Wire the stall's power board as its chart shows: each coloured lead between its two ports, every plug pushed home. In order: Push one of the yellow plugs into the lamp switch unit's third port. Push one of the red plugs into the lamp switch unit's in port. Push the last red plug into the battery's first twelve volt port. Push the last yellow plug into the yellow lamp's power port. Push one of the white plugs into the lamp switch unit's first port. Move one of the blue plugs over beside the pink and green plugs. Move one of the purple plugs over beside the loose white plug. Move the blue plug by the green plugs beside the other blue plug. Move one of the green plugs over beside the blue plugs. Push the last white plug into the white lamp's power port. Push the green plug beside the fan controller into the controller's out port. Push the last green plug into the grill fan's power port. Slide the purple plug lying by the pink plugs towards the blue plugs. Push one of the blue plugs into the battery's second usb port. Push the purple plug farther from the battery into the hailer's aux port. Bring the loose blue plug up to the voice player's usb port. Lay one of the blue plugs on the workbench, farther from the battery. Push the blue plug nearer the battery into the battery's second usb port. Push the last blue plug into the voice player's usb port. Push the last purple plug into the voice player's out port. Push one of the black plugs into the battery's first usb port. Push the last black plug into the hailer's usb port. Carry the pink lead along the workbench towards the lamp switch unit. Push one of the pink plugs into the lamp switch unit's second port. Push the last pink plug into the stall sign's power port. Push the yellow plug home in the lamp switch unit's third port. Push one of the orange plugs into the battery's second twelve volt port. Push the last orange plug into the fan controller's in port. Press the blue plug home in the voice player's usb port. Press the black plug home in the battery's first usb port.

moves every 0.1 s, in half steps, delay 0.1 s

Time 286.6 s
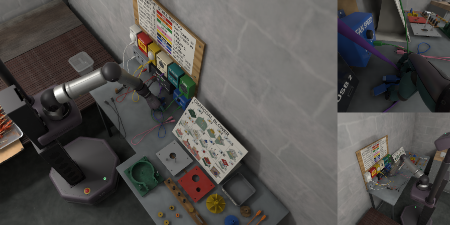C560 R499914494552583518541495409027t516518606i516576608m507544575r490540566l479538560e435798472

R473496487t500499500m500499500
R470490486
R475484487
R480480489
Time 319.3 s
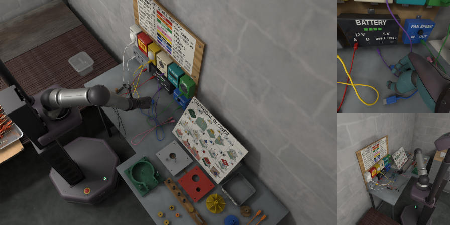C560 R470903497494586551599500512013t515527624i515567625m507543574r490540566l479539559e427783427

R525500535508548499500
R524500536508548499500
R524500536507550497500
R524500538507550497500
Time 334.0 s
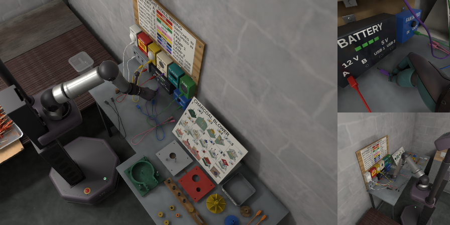C560 R482910519528579555589500455000t515542625i517552626m506545563r490543556l478542551e432790469

R463436442498474501500t500485499i498518501m500500506r500498508l500499505
R456442425498462501500t500482499i498517499m500499508r500499505l501498506
R450446417496456502500t500487499l501498505
R448450416496454502500t500494500r500500502
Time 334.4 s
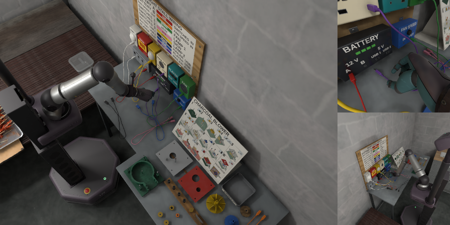C560 R476900510520579558595500468014t515527625i515568626m506544572r490541563l478540557e429781459

R448452417496456502500i500501500m500500502
R455460428498462501500m500500501r500500502l500500501
R465468443498468501500r500500502
R478480464r500499501
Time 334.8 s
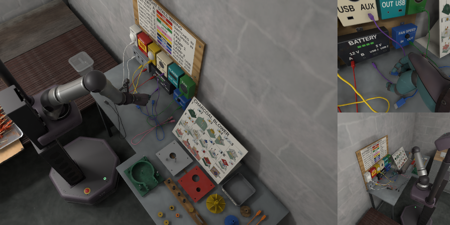C560 R468893498506581559599500490018t515523625i515570625m506543574r490541565l479539559e423773440

Rr500499501
hold
R497498497
hold
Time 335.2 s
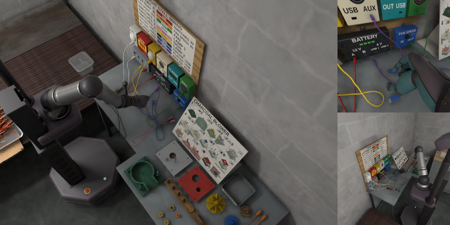C560 R466891495502581559600500496018t515523625i515570625m506543574r490540566l478539560e420771432

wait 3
R499498498
hold
hold
Rt500499500i500502501
Rt500492501i500510502
Rt500479501i500522501
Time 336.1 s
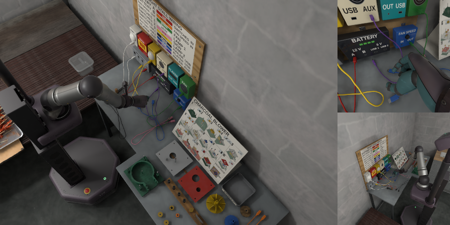C560 R467891495502581559600500496020t515523625i515572626m506543574r490540566l478539560e420771431

Rt500471499i500526499
Rt500474497i500524496
hold
R497498499
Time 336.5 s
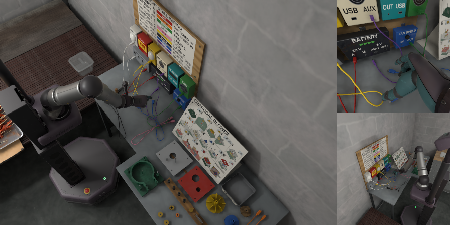C560 R467891495502581559600500496066t515492624i515603625m506543574r490540566l478539560e420771431

hold
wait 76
R502502499t500515502i500483501
R504508500499500498500t500517499i500481497
R507512501t500515496i500484493
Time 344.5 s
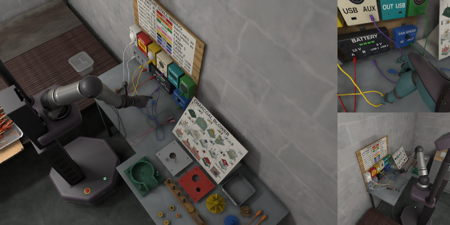C560 R467891495502581559600500496065t515492624i515601624m506543574r490540566l478539560e420771431

R508514503t500510489i501487484
R508514503499500498500t501510485i501489487
R510514502t501511487i501490492
R510514502497500499500t501513493i501491498
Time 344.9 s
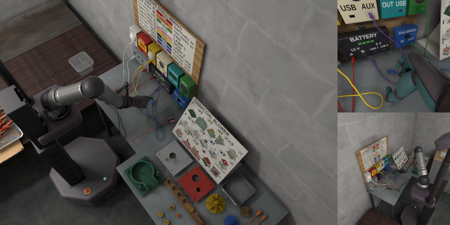C560 R468893495503581559600499496033t516512614i516577609m506543574r490540566l478539560e422773432

R510514502497500499500t501510498i501495500
R508514503t501503499i501496500
R510514502498502496500
R509514501t500499500i500498500
